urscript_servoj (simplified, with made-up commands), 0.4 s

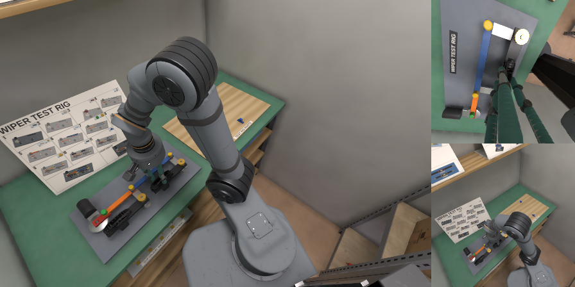R joints -9 -38 13 131 -11 43 37, 397 220 94, 0 0 -100, -1 -100 0, 31. Torso joints 745. Camera 10 143 732, 57 -21 -79, -35 -94 0
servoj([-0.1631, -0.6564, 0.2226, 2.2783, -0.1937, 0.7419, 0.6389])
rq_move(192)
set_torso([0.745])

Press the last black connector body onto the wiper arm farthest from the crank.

servoj([-0.1620, -0.6571, 0.2358, 2.2856, -0.1854, 0.7161, 0.6448])
rq_move(254)
